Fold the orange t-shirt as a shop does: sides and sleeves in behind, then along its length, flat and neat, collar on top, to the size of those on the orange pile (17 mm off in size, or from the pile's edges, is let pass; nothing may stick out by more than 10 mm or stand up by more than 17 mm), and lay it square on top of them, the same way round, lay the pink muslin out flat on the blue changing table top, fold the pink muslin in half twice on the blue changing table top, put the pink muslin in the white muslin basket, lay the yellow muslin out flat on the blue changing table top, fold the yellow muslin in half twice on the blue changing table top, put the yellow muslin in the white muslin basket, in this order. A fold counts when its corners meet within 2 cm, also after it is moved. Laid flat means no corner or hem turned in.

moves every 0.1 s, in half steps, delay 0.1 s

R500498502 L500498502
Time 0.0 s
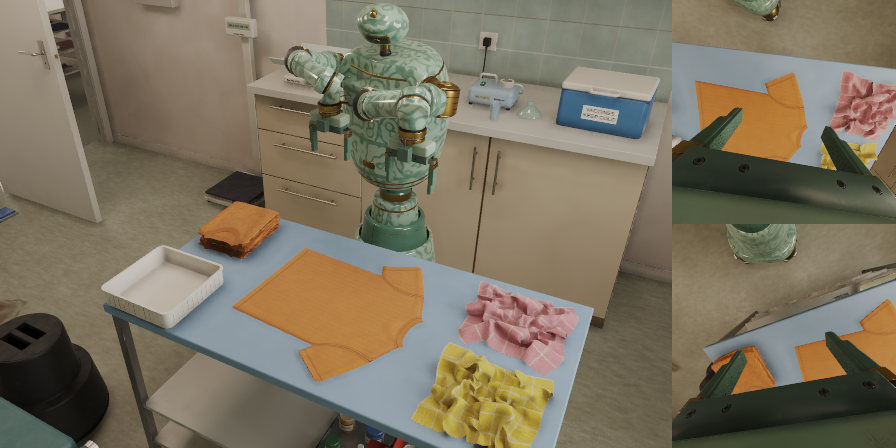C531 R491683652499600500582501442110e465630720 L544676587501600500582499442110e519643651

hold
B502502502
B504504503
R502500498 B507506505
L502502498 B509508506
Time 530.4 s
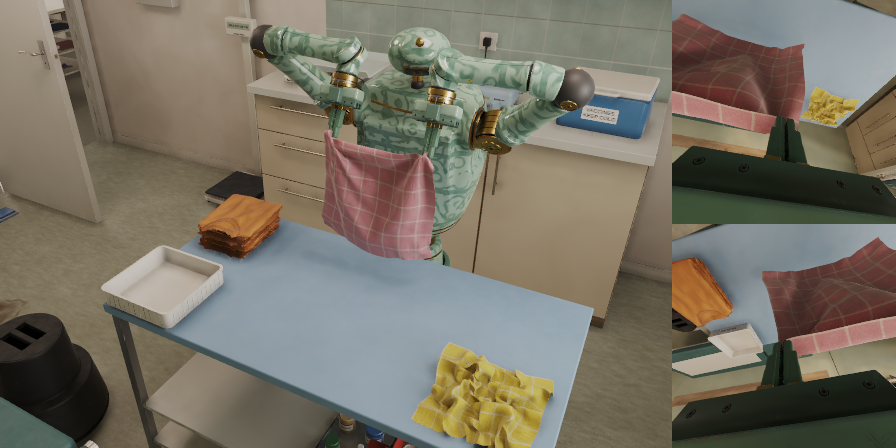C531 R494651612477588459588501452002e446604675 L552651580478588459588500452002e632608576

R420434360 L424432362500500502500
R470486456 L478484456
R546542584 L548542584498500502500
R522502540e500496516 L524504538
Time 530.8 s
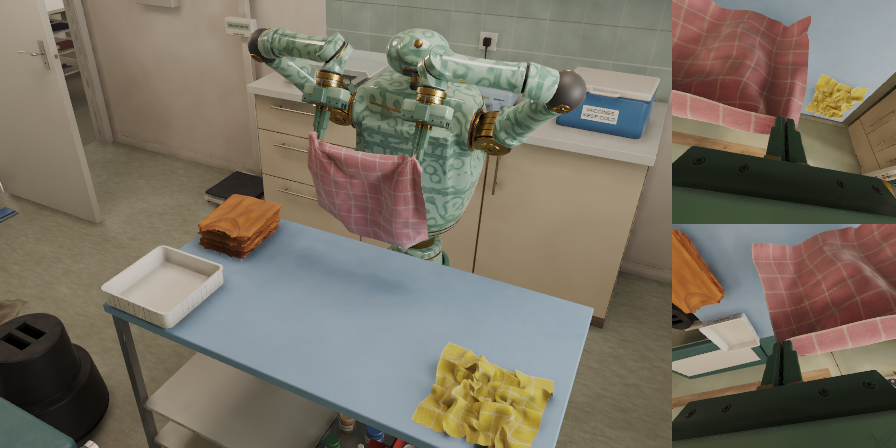C531 R486648599478589460587499452002e447604671 L545648567478589460588500452002e627607575

R458452428 L462452426
R480496466 L480496464
R546558586 L546558586
R566544622 L570544620
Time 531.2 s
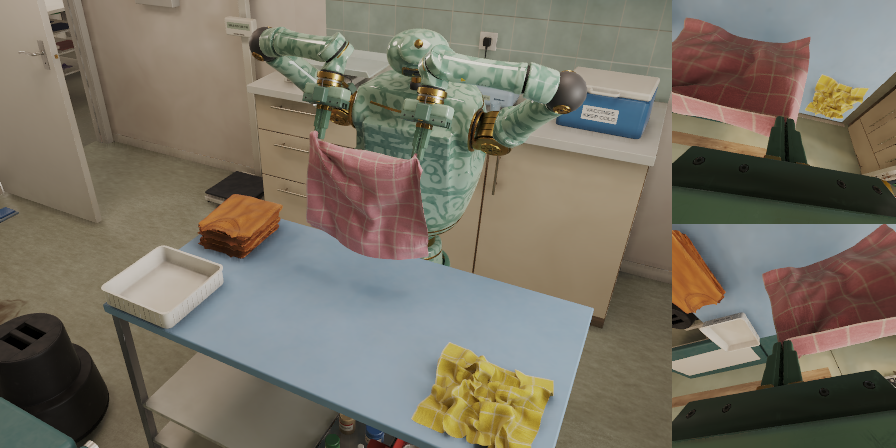C531 R486648599478589460587499451002e447604672 L545648567478589460588500452002e627608575

R538510572 L544508568e516496508
R508500514 L508500514
hold
hold
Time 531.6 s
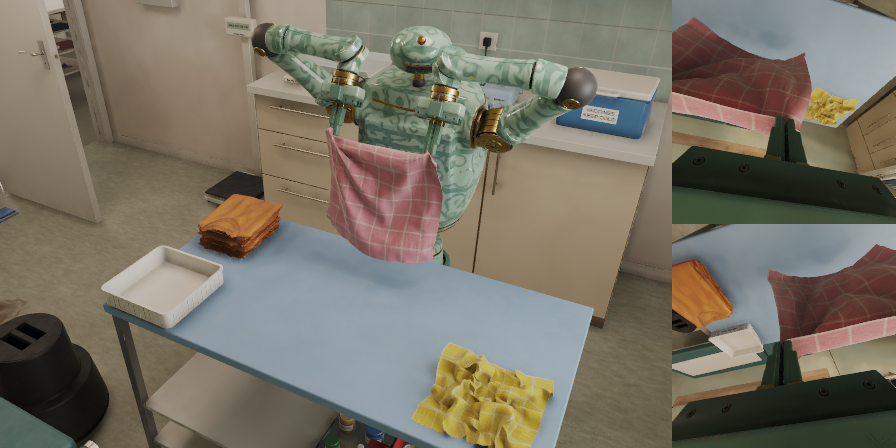C531 R494651613478588458587499452002e446604676 L553651580477588459588501452002e633608576

hold
hold
hold
hold
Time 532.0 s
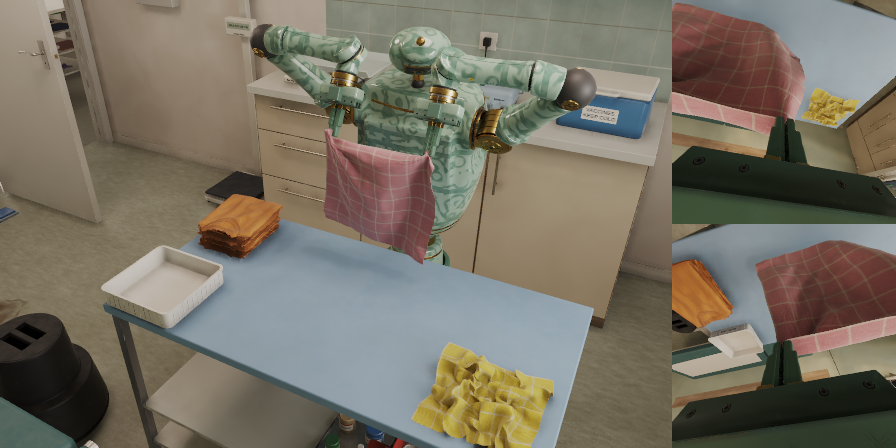C531 R494651613478588458588499452002e445604676 L553651580477588459588501452002e632608576

hold
hold
hold
L500498502
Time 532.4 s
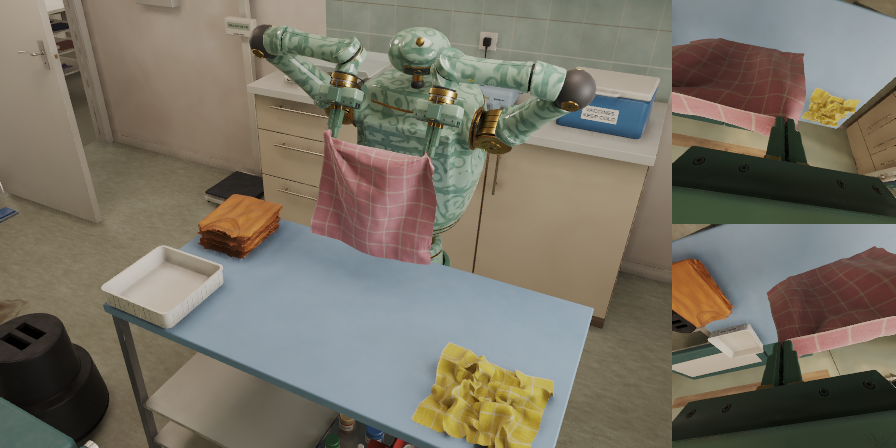C531 R493651612478588459588499452002e445604676 L553651580477588459588501452002e632608576

R502500502 L500498504
hold
R502498502
hold
